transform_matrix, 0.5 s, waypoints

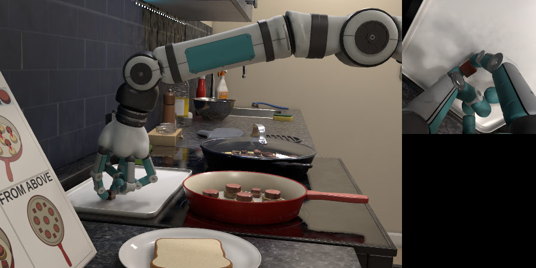R 878 67 22, 27 -7 -96, -93 26 -28, 39, tips 0 28 100, 14 -4 148, 16 22 108, -16 22 108, -15 -3 147. Base. Camera 562 963 282, 15 -98 -15, -99 -16 4
matrix: -0.265 -0.926 0.269 0.878 -0.964 0.255 -0.073 0.067 -0.001 -0.279 -0.960 0.022; gripper: 0.039; thumb: 0.000 0.028 0.100; index: 0.014 -0.004 0.148; middle: 0.016 0.022 0.108; ring: -0.016 0.022 0.108; little: -0.015 -0.003 0.147
base: 0.000 0.000 0.000

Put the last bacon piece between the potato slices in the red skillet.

matrix: -0.269 -0.926 0.264 0.878 -0.963 0.260 -0.071 0.067 -0.003 -0.273 -0.962 0.046; index: 0.005 -0.003 0.143; little: -0.002 -0.003 0.140
